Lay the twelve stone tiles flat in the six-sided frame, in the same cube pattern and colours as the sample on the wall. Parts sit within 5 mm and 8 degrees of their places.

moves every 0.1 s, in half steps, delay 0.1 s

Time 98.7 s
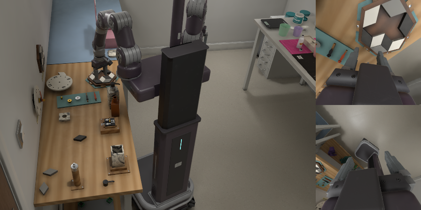C540 R569768714500600500597500477094e561649681 L420815682500600501573500569056e440698651

L473500373498490499500
L472500369500490498500
L472500367498488500500
L474498366498488500500
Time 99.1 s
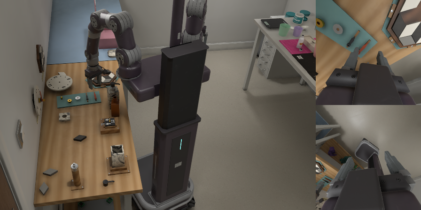C540 R569768714500600500597500477094e561649681 L414815655500600501567499574056e433693637

L474498366498488500500
L472500367498488500500
L472500367498488500500
L472500369498490500500
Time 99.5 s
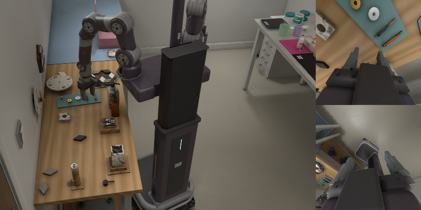C540 R569768714500600500597500477094e561649681 L408815626500600501560499580056e427691619

L472500369498490500500
L472500367496488501500
Re500498500 L472500367496488501500e497508414
L471500365496488501500
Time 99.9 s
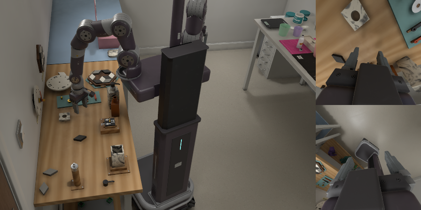C540 R569768714500600500597500477094e561649681 L402815599500600501553499585056e424692600

L474498366498488500500
L472498367498488500500
L472502367496488501500
L472504367496490501500
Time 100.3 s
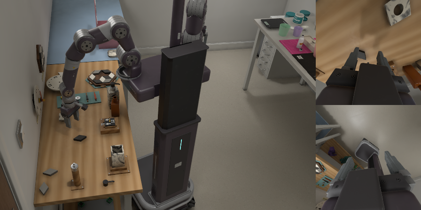C540 R569768714500600500597500477094e561649681 L397815574500600502547498589056e424694586

L472506367496490499500
L472508367498488499500
L470512367498488500500
L472514367496488501500
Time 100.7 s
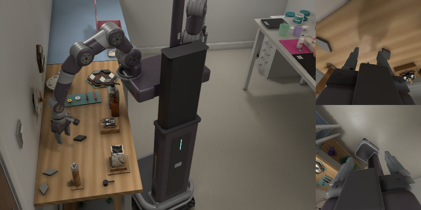C540 R569768714500600500597500477094e561649681 L390817542500600502538498592056e422704566

L472514369496488501500
L473514371496490501500
L477512388498492500500
L480512408498492500500
